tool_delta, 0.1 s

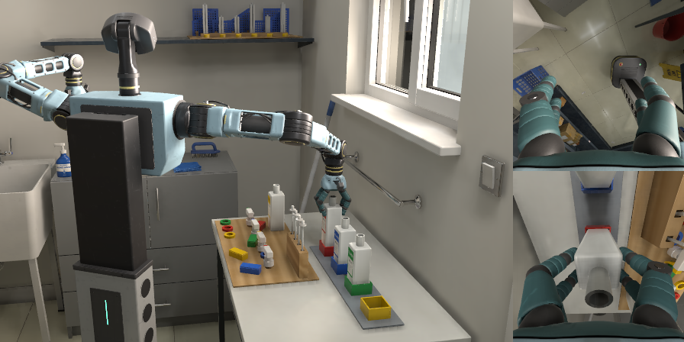R 260 673 1805, -1 100 0, -99 -1 -16, 50, tips 19 -33 130, 19 33 131, -19 33 131, -19 -33 131. L -687 404 2081, 0 100 0, 95 0 -31, 112, tips 19 66 131, 19 -66 131, -19 -66 131, -19 66 131. Base. Camera 840, 0 28 96, 100 0 0

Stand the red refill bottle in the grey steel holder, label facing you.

R500500521500500500485t500520495i500468490m500468490r500531490 L500500500500500500500
